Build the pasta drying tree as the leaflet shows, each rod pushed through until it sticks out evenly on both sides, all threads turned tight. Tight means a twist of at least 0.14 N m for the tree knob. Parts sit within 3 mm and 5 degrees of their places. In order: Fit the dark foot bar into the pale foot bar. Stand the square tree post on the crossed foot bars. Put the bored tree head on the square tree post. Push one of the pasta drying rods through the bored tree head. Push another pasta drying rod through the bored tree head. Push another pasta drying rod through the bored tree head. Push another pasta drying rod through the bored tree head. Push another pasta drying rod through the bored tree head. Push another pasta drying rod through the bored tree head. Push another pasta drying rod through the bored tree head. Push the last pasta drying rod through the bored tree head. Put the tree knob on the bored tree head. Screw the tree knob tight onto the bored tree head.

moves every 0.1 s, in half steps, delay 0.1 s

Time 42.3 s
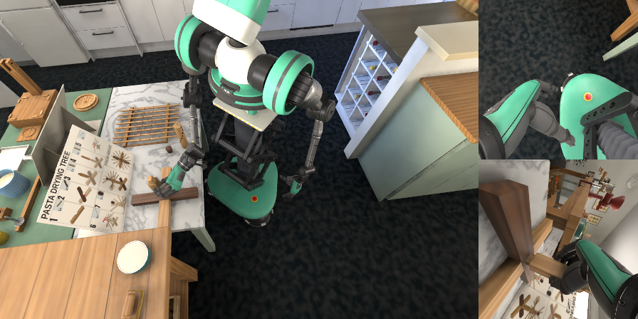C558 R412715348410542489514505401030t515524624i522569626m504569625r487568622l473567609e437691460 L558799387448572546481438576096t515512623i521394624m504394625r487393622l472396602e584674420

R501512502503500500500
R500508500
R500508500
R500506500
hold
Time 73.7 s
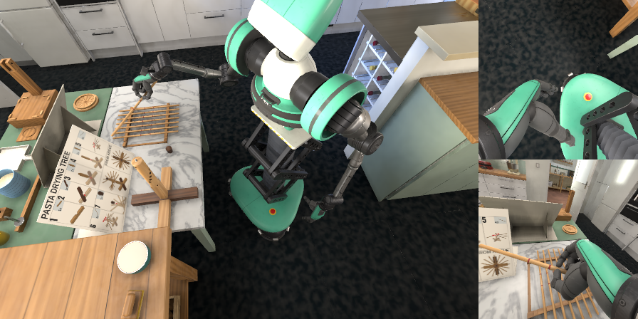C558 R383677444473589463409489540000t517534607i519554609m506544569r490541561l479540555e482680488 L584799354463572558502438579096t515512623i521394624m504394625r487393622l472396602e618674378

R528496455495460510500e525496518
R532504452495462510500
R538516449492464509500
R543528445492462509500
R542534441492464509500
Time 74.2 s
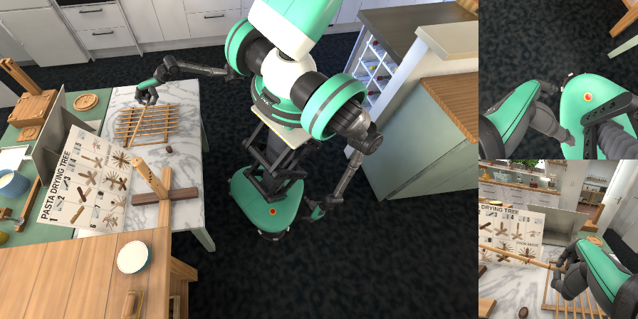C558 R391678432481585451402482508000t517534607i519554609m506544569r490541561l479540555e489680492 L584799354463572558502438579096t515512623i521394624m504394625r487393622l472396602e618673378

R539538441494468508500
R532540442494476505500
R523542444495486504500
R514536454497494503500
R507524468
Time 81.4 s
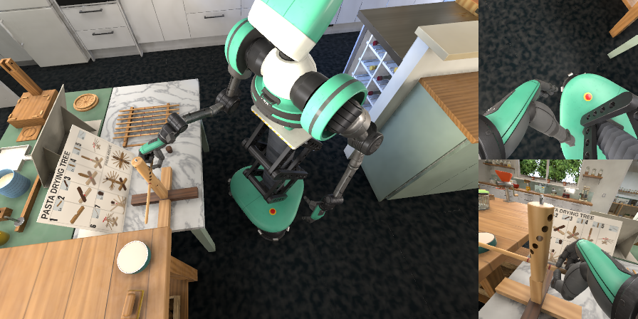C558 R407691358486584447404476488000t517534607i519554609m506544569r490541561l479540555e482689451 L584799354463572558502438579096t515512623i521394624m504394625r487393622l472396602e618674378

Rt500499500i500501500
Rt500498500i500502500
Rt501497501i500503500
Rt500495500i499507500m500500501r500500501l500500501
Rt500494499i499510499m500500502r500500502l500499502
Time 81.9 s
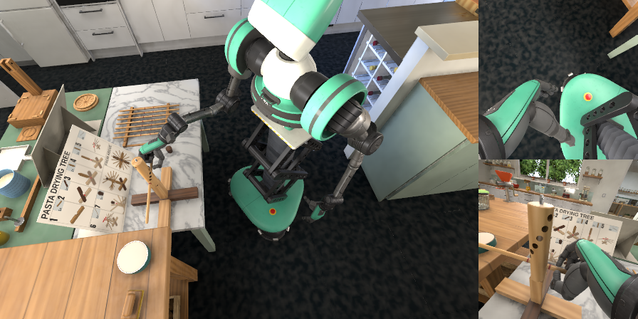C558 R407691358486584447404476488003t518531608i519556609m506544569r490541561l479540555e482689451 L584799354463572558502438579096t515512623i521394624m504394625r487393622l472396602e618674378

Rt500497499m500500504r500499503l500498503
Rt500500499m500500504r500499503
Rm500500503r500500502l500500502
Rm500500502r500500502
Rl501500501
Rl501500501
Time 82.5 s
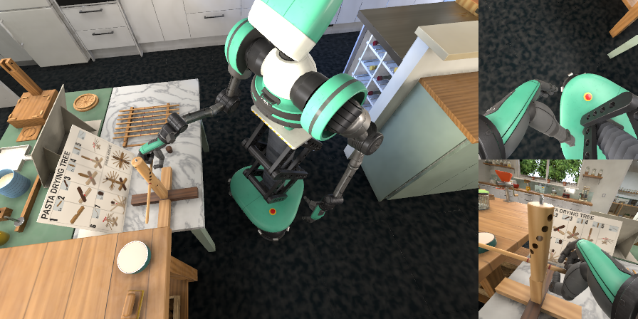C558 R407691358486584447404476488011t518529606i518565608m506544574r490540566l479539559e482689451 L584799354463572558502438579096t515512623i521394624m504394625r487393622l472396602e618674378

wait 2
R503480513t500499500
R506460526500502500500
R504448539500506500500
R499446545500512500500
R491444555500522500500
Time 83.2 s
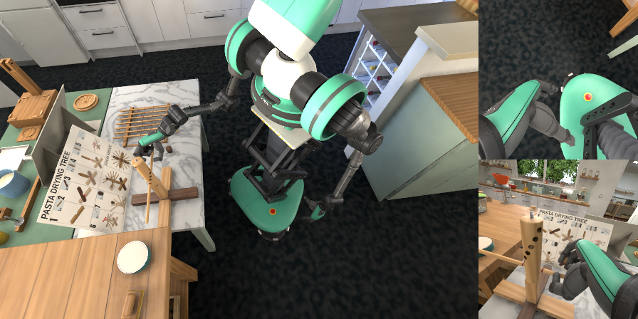C558 R408683364484584447403476491012t518528606i518566608m506544574r490540566l479539559e482689453 L584799354463572558502438579096t515512623i521394624m504394625r487393622l472396602e618674378

R485444560500530497500
R480450564500536497500
R479458565499538498500e484494500
R477472566499540498500e484494506
R476482568500540500500e488496505
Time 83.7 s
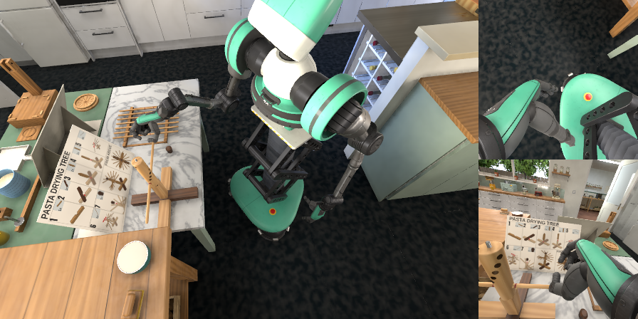C558 R403670380471583453404477518012t518528606i518566608m506544574r490540566l479539559e481689452 L584799354463572558502438579096t515512623i521394624m504394625r487393622l472396602e618674378

R476492565502540499500e491496508
R478500563500540497500e494496508
R476510565499540498500e500500506
R476520565499540498500e508504504
R476526565502540499500
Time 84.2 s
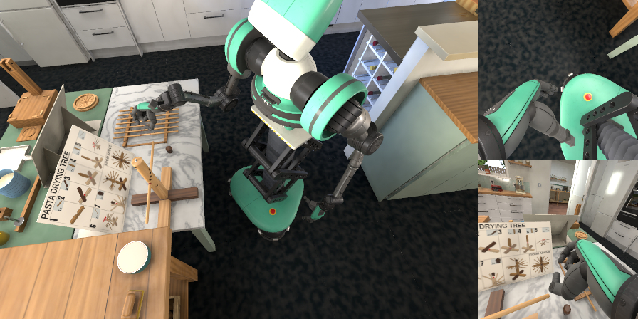C558 R397670397458584465416479550012t518528606i518566608m506544574r490540566l479539559e479688454 L584799354463572558502438579096t515512623i521394624m504394625r487393622l472396602e618673378

R476534565502540499500
R476546565502540499500
R476552565499540498500
R478560563499540498500
R475566563500540500500e512504505
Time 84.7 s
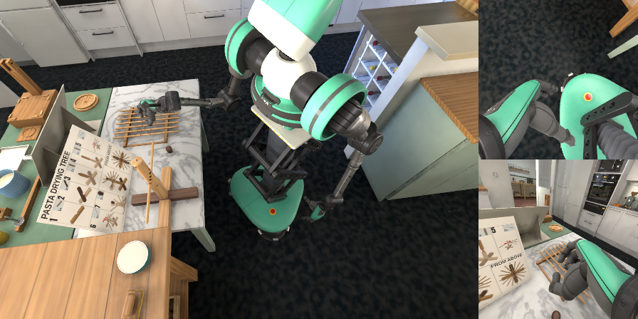C558 R391681415449584481439480576012t518528606i518566608m506544574r490540566l479539559e483690455 L584799354463572558502438579096t515512623i521394624m504394625r487393622l472396602e618674378

R476574562502538499500e505502509
R476582562502538499500e499500511
R478588558499536498500e494496515
R477590553499534498500e492496509
R479594549499532498500e495498497
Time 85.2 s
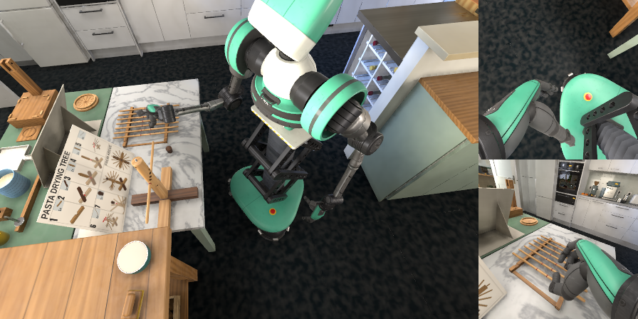C558 R385702431447585499467481592012t518528606i518566608m506544574r490540566l479539559e485690458 L584799354463572558502438579096t515512623i521394624m504394625r487393622l472396602e618674378

R479594547502528499500
R481584537500522500500
R484572527500518500500
R488550513
R491530505500504500500
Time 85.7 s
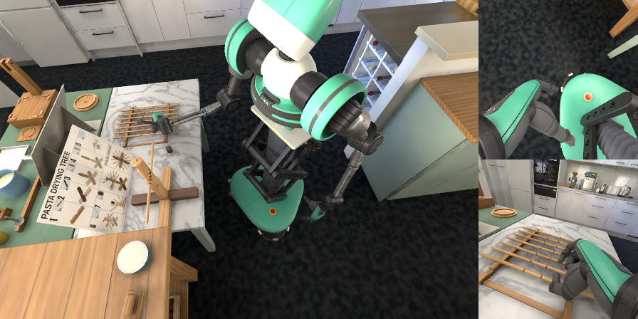C558 R380724442448585510487481597012t518528606i518566608m506544574r490540566l479539559e483690455 L584799354463572558502438579096t515512623i521394624m504394625r487393622l472396602e618674378

R496514501
hold
hold
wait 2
R493522498
R485544497
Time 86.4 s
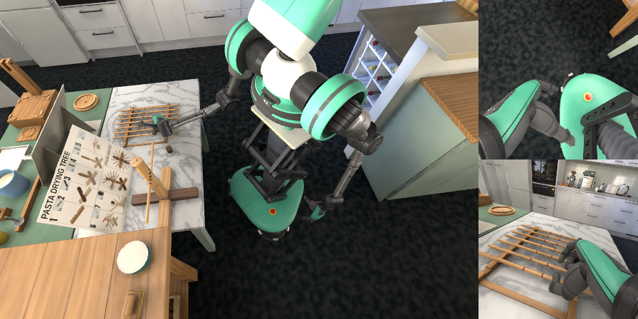C558 R379727442448585510488481597012t518528606i518566608m506544574r490540566l479539559e482689454 L584799354463572558502438579096t515512623i521394624m504394625r487393622l472396602e618674378

R483548499
R486538499
R492524496
R496514498
hold
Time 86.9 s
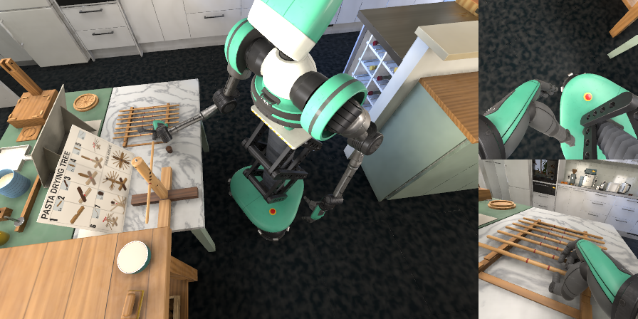C558 R376737442448585510488481597012t518528606i518566608m506544574r490540566l479539559e479688451 L584799354463572558502438579096t515512623i521394624m504394625r487393622l472396602e618674378

hold
R500500500
hold
Rt500503500i500497500
Rt500505500i500495500
Ri500495500
Rt500503500i500495500
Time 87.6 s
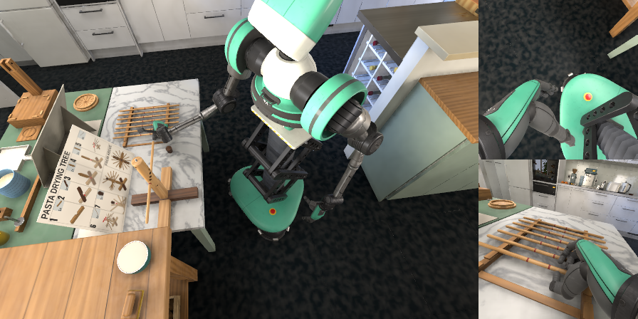C558 R376737442448585510488481597007t518531606i518562608m506544574r490540566l479539559e478688451 L584799354463572558502438579096t515512623i521394624m504394625r487393622l472396602e618674378

Rt500502500i501495500
Ri501495500
Rt500502500i501495500
Rt500503500i500495500
Rt500499500i500499500
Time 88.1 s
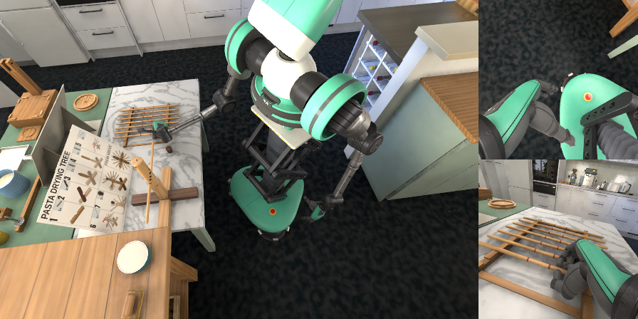C558 R376737442448585510488481597000t518534606i519555608m506544574r490540566l479539559e478688451 L584799354463572558502438579096t515512623i521394624m504394625r487393622l472396602e618674378

Rt500501499i500498498m500500499r500500499l500500499
Rm500500497r500500497l500500498
Rt500503499i500497499l500500497
Rm500500497r500500497
Rm500500497r500501498l500501498
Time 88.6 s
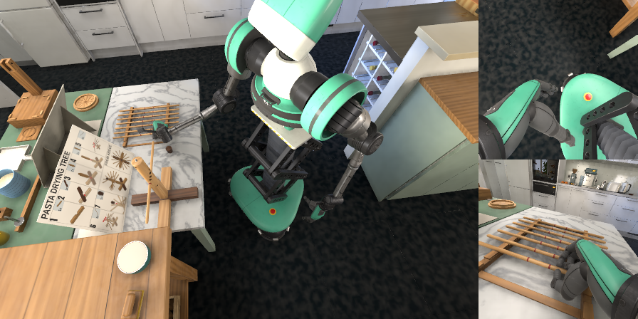C558 R376737442448585510488481597000t517534606i519554608m506544572r490540563l479539557e478688451 L584799354463572558502438579096t515512623i521394624m504394625r487393622l472396602e618674378

hold
R500496500m500500498r500501498
R507482502
R512464505499498498500
R515456518499494496500
R513456534498492494500e519506547
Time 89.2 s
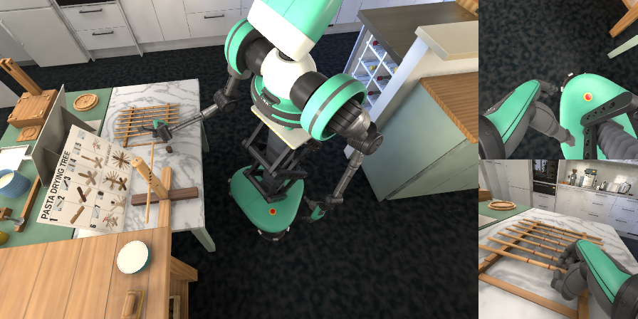C558 R377734442448585510487481597000t517534607i519554609m507544568r490541561l479540555e480689452 L584799354463572558502438579096t515512623i521394624m504394625r487393622l472396602e618674378

R508460556495484491500
R504464570492476491500
R501464578492470491500
R500460574494466492500
R499456564493464495500
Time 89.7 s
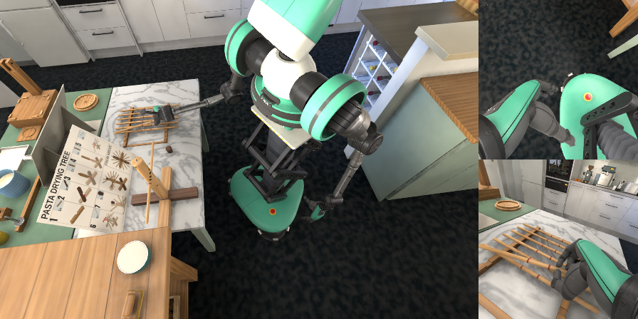C558 R380724456454589497470488595000t517534607i519554609m507544568r490541560l479540555e487689469 L584799354463573558502438579096t515512623i521394624m504394625r487393622l472396602e618674378

R497454552494464500500
R497452537497464503500e521472571
R498450525498464504500
R499450514497464505500
R501452504498464507500
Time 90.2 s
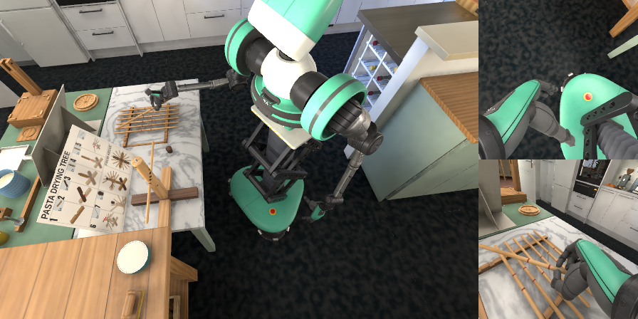C558 R380712467459589480442491581000t517534607i519554609m507544568r490541560l479540555e493683487 L584799354463572558502438579096t515512623i521394624m504394625r487393622l472396602e618673378

R503454495499462508500
R507456486499464508500
R509460477499464508500e512470542
R511462470501464510500e510468539
R513468466501464510500
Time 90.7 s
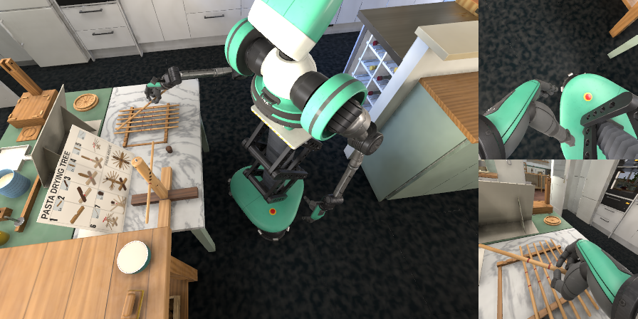C558 R381700464462586466419487558000t517534607i519554609m507544568r490541560l479540555e497676499 L584799354463572558502438579096t515512623i521394624m504394625r487393622l472396602e618674378

R516474460498464510500
R519480458498466510500
R519482460499470508500
R514488470500478506500
R509494479500484503500
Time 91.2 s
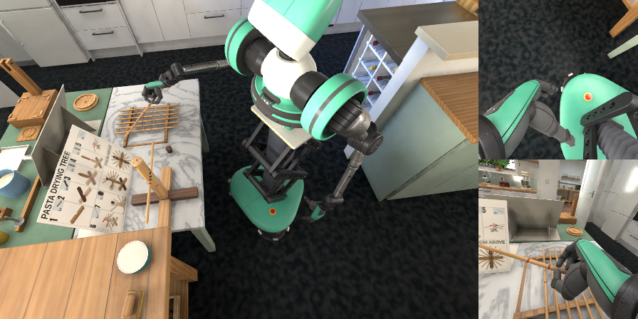C558 R385693454467583455407480531000t517534607i519554609m507544568r490541560l479540555e500670506 L584799354463572558502438579096t515512623i521394624m504394625r487393622l472396602e618673378

R505496490
hold
hold
R500500500498500501500
hold
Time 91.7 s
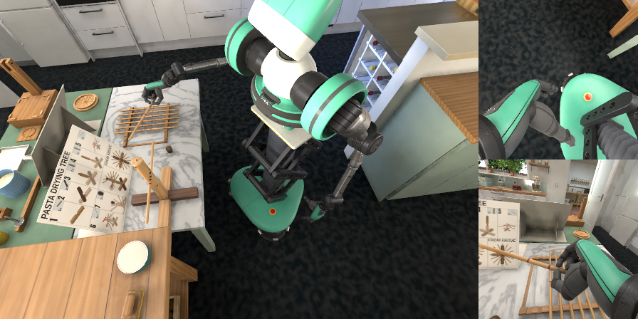C558 R386692451469582452406479525000t517534607i519554609m507544568r490541560l479540555e500668508 L584799354463572558502438579096t515512623i521394624m504394625r487393622l472396602e618673378

hold
B500500501
B502498510
B507495527
B511491545
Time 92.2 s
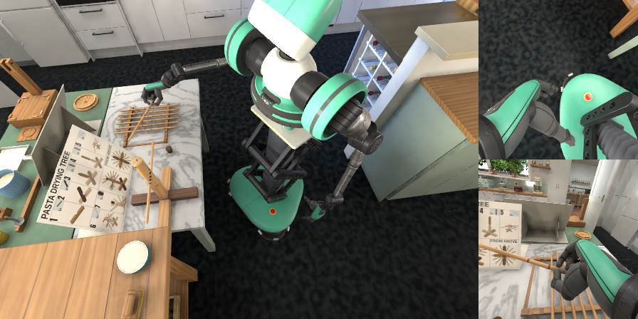C558 R385692448469582451405478523000t517534607i519554609m507544568r490541560l479540555e499668507 L585799354461572557501438579096t515512623i521394624m504394625r487393622l472396602e618673379

B514489557
B516488562
B516489560
B512490551
B508493536
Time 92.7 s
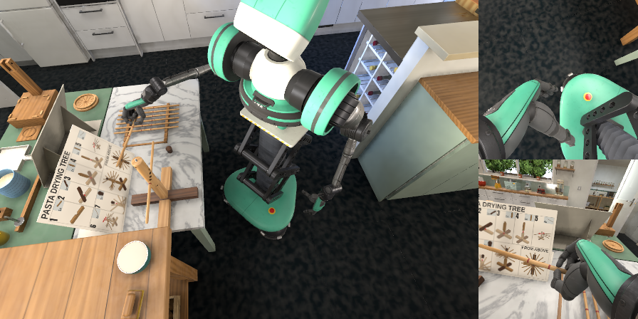C558 R371693416480582446402478504000t517534607i519554609m507544568r490541560l479540555e472668497 L586799364451573548485438577096t515512623i521394624m504394625r487393622l472396602e614673393

B504497517
hold
hold
hold
hold
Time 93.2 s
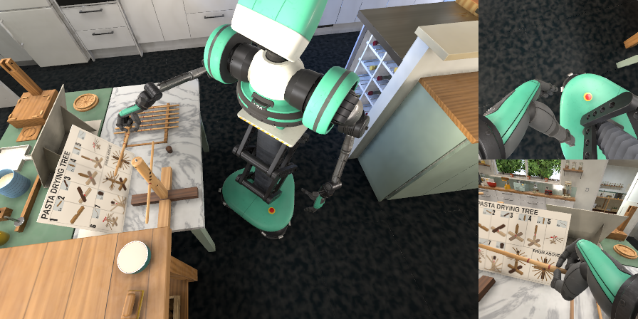C558 R370692408482582446402478499000t517534607i519554609m507544568r490541560l479540555e464668492 L586799366449572546481438576096t515512623i521394624m504394625r487393622l472396602e612673398

hold
R500486506505488496500
R501470510506476492500
R502462512506466492500
R502462512505462493500
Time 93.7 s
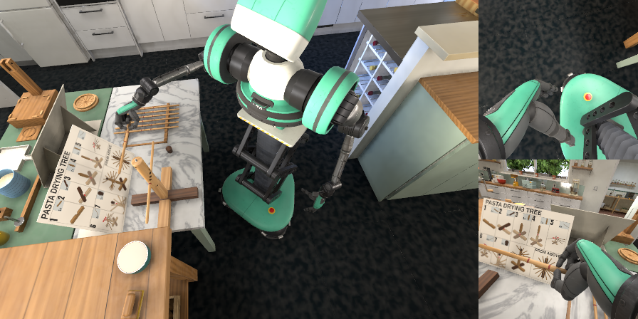C558 R370689409491584446402482488000t517534607i519554609m507544568r490541560l479540555e461662496 L586799366449572546481438576096t515512623i521394624m504394625r487393622l472396602e612673398

R501460510500462497500
R501462510496462501500
R504472507491466505500
R507484502491470508500
R510506494492478506500e502510496
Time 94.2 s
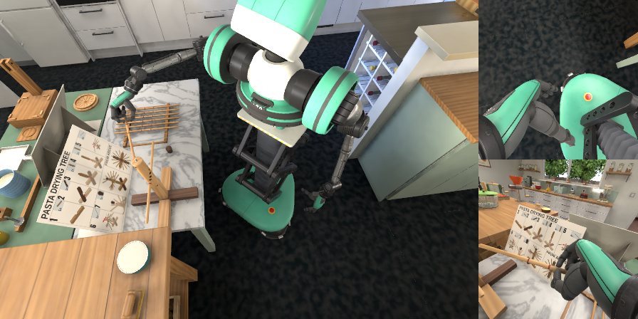C558 R371680412507583444411480459000t517534607i519554609m507544568r490541560l479540555e455651500 L586799366449572546481438576096t515512623i521394624m504394625r487393622l472396602e612673398

R511522485494486505500
R510526484
R508520485
R506512492
R503506497
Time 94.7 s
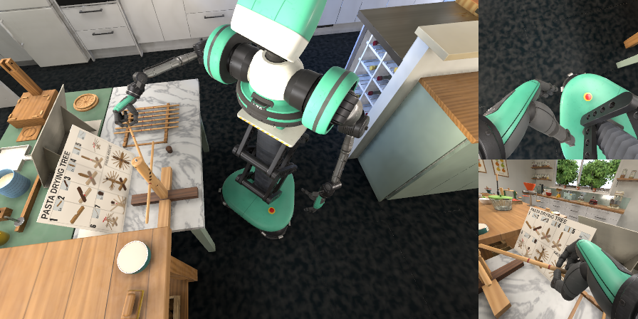C558 R373685408510581443416476452000t517534607i519554609m507544568r490541560l479540555e456653499 L586799366449573546481438576096t515512623i521394624m504394625r487393622l472396602e612673398

hold
hold
hold
R502500499
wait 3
R506502485499498498500
R512506471497498497500
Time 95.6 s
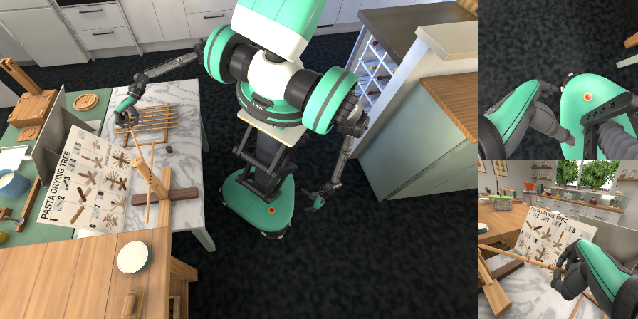C558 R374685408509581442416476452000t517534607i519554609m507544568r490541560l479540555e456653499 L586799366449572546481438576096t515512623i521394624m504394625r487393622l472396602e612673398

R514506470
R512504480
R507502489
hold
hold
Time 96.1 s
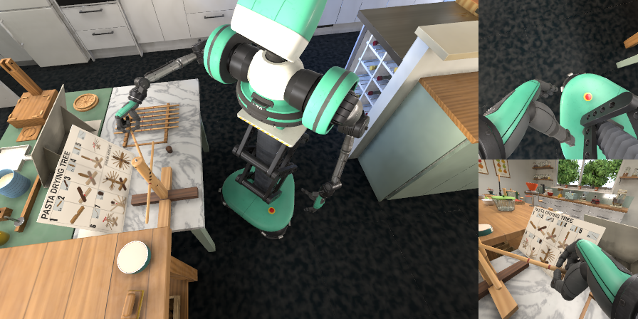C558 R376687403511581442416476452000t517534607i519554609m507544568r490541560l479540555e454653499 L586799366449572546481438576096t515512623i521394624m504394625r487393622l472396602e612673398

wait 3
R503498495497500500500
R507498489
R510498487
R510498484500502500500
R508500485e494490502
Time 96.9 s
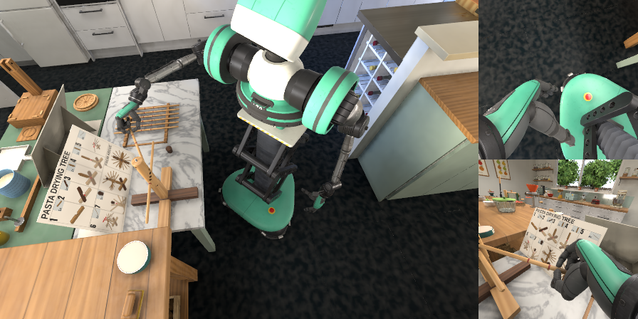C558 R377686401511580441416476452000t517534607i519554609m507544568r490541560l479540555e454653498 L586799366449573546481438576096t515512623i521394624m504394625r487393622l472396602e612673398

R510500487
R507498489
R505498490
hold
hold
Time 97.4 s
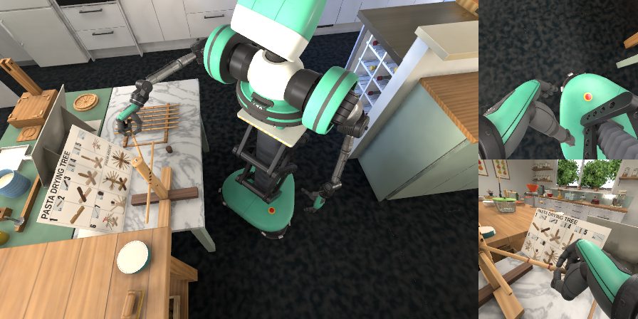C558 R379686398511580441415476453000t517534607i519554609m507544568r490541560l479540555e453652499 L586799366449572546481438576096t515512623i521394624m504394625r487393622l472396602e612673398

R500500500
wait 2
R508498488501500502500
R515498474504500502500
R522498461505500503500
R527496454505502503500
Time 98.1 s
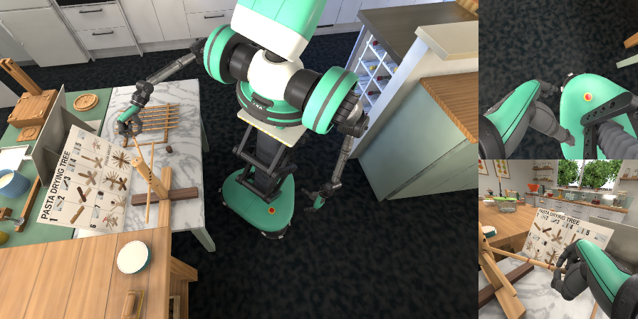C558 R381686395510581442416476452000t517534607i519554609m507544568r490541560l479540555e452652498 L586799366449573546481438576096t515512623i521394624m504394625r487393622l472396602e612673398

R531496447505502503500
R532496444505502503500
R535498442
R536498441501502502500
R535498439
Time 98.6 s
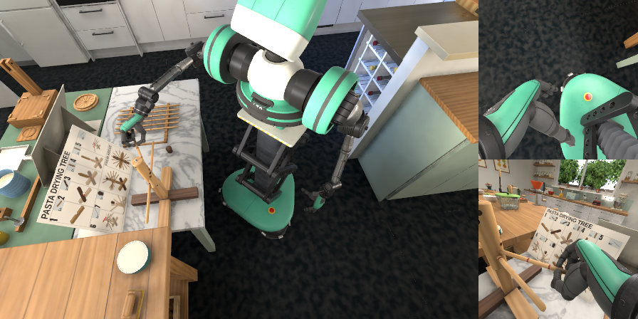C558 R388686381508583445416476452000t517534607i519554609m507544568r490541560l479540555e447654494 L586799366449573546481438576096t515512623i521394624m504394625r487393622l472396602e612673398

R533498440e477520467
R528500453
R520500468
R510502484500500500500
hold
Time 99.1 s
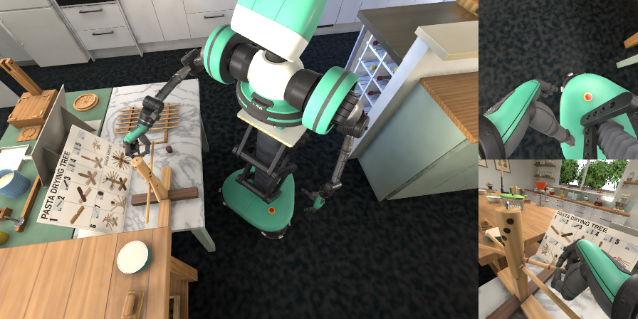C558 R396686368507584446415476452000t517534607i519554609m507544568r490541560l479540555e442659486 L586799366449572546481438576096t515512623i521394624m504394625r487393622l472396602e612673398

hold
Rt500502499i501497497
R500500500
hold
hold
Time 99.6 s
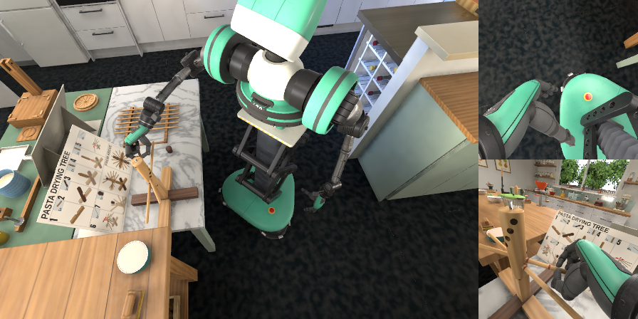C558 R396686367507584446416476452000t517534607i519554608m507544568r490541560l479540555e442660485 L586799366449572546481438576096t515512623i521394624m504394625r487393622l472396602e612673398

R508500491
R517500480500498500500
R521498469
R523498465
R520498465
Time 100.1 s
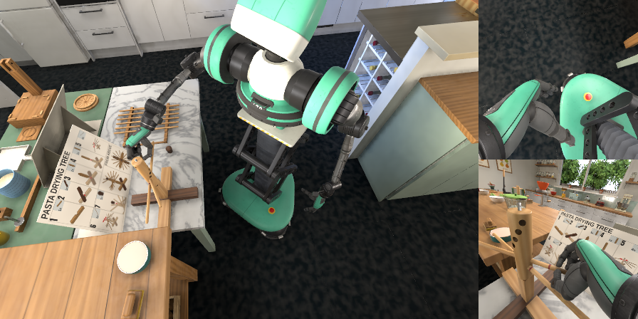C558 R399686364508584446416476451000t517534607i519554608m507544568r490541560l479540555e441662483 L586799366449573546481438576096t515512623i521394624m504394625r487393622l472396602e612673398

R518500469
R513500478
R510500487
R505500493
hold
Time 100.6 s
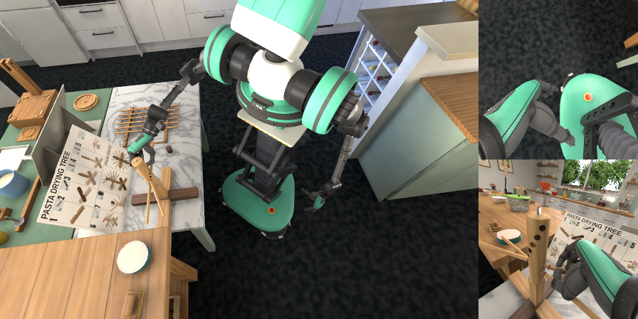C558 R403687357507584446416476451000t517534607i519554608m507544568r490541560l479540555e441666477 L586799366449572546481438576096t515512623i521394624m504394625r487393622l472396602e612673398

hold
R500502500
hold
hold
hold
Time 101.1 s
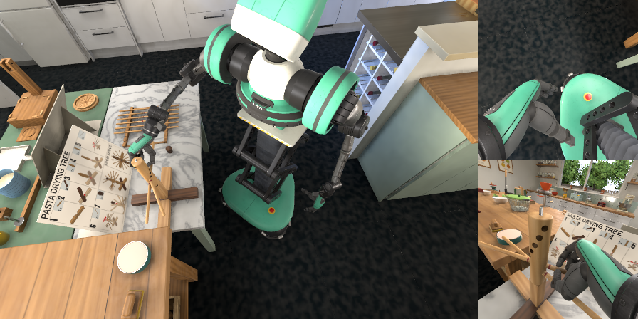C558 R403687357507584446416476451000t517534607i519554608m507544568r490541560l479540555e441667476 L586799366449572546481438576096t515512623i521394624m504394625r487393622l472396602e612673398

Rt500501499i500499499
Rt499500500i500499500
Rt500499500i500501500
Rt500498500i500502500
Rt500497500i500503500
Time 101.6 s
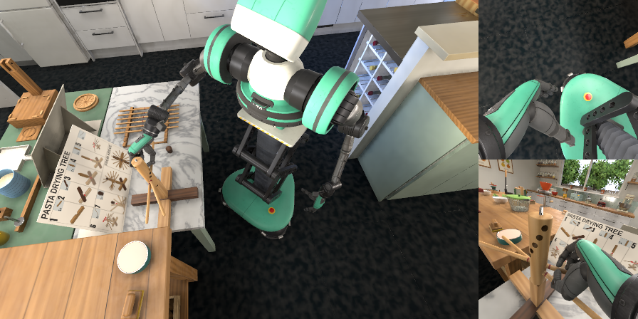C558 R403687357507584446416476451001t517533607i519555608m507544568r490541560l479540555e441667476 L586799366449572546481438576096t515512623i521394624m504394625r487393622l472396602e612673398

Rt500495501i499508500m500500502r500500501l500500501
Rt500494501i499509500m500500504r500500502l500500502
Rt501498500i499507500m500500504l500499503
Rt500500499m500500503r500500502
Rm500500502r500500502l500500502
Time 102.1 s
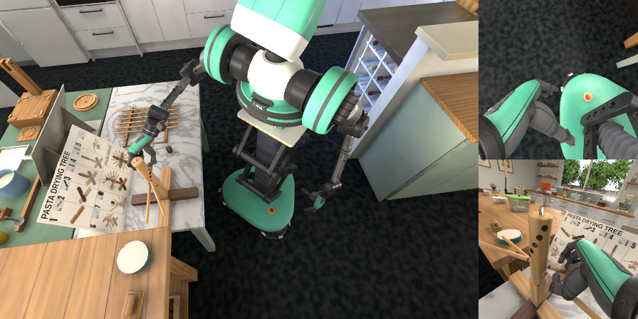C558 R403687357507584446416476451011t517528607i518565608m507544572r490541563l478539558e441667476 L586799366449572546481438576096t515512623i521394624m504394625r487393622l472396602e612673398

Rl501500501
Rr499500502
hold
Rl500500501
Rr500499501
R500490506t500499500i499501500
R497472518m500500501
R490454529500504500500
R483446535500508500500
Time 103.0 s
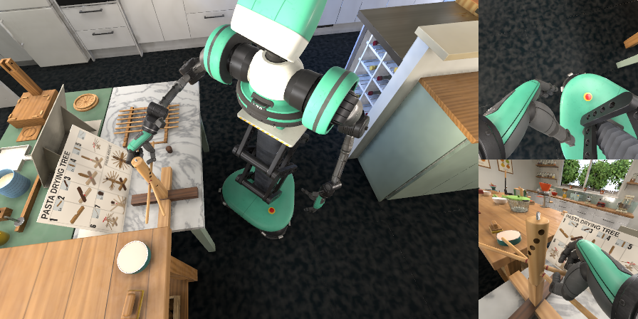C558 R403683359507584446416476452012t517528607i517566608m507544574r490540566l479539560e440665478 L586799366449572546481438576096t515512623i521394624m504394625r487393622l472396602e612673398

R470444536499516498500
R456442537500526497500e495488507
R446446538500532497500e492492499
R440448540500536497500e490496495
R441458542497538497500e494502490
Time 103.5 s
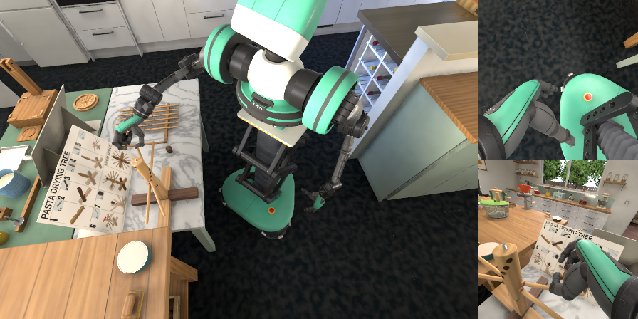C558 R392669369498583445408477469012t517527607i517566608m507544574r490540566l479539560e440661481 L586799366449572546481438576096t515512623i521394624m504394625r487393622l472396602e612673398

R442466543497540497500e495502491
R446480548499540496500
R449486551499540496500
R453494553500540497500
R457500555500540497500
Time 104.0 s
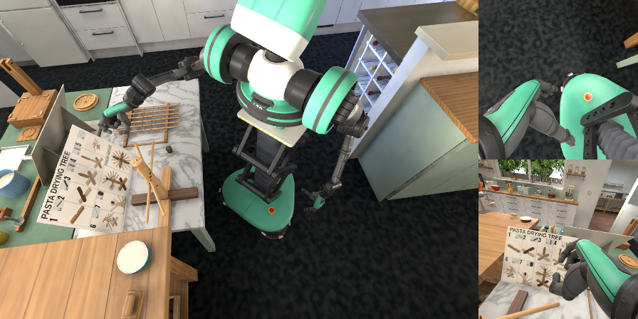C558 R378662381482583447402480503012t517527607i517566608m507544574r490540566l479539560e439662479 L586799366449572546481438576096t515512623i521394624m504394625r487393622l472396602e612673398

R463508558500540497500
R468514561500538497500e511508504
R474520562500538497500e514508507
R476526562500538497500e515510506
R479530562500540497500e518514503
